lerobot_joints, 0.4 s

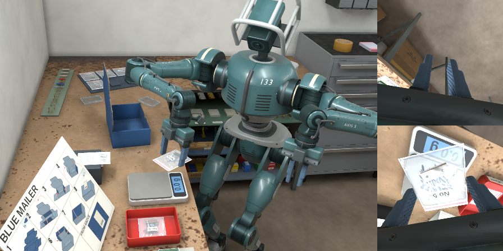R joints 99 31 -91 102 88 -91 85, 478 -107 139, 17 -5 -98, 26 96 0, 81. L joints 103 71 -88 123 92 -93 52, 403 290 171, 20 0 -98, 1 100 0, 24. Torso joints 316. Base. Camera 1446 478 913, -76 -42 -50, -51 86 6
{"right_j1.pos": 98.5, "right_j2.pos": 31.2, "right_j3.pos": -91.1, "right_j4.pos": 101.6, "right_j5.pos": 87.6, "right_j6.pos": -91.2, "right_j7.pos": 85.3, "right_grip.pos": 74, "left_j1.pos": 103.2, "left_j2.pos": 70.6, "left_j3.pos": -87.8, "left_j4.pos": 122.8, "left_j5.pos": 92.5, "left_j6.pos": -92.6, "left_j7.pos": 51.7, "left_grip.pos": 22, "t1.pos": 316.1, "forward.pos": 0.0, "left.pos": 0.0, "turn_left.pos": 0.0}

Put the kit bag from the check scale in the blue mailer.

{"right_j1.pos": 98.6, "right_j2.pos": 31.2, "right_j3.pos": -91.1, "right_j4.pos": 101.7, "right_j5.pos": 87.6, "right_j6.pos": -91.3, "right_j7.pos": 85.5, "right_grip.pos": 70, "left_j1.pos": 103.3, "left_j2.pos": 70.8, "left_j3.pos": -87.8, "left_j4.pos": 122.9, "left_j5.pos": 92.5, "left_j6.pos": -92.6, "left_j7.pos": 51.7, "left_grip.pos": 22, "t1.pos": 316.1, "forward.pos": -42.5, "left.pos": -54.3, "turn_left.pos": -12.8}
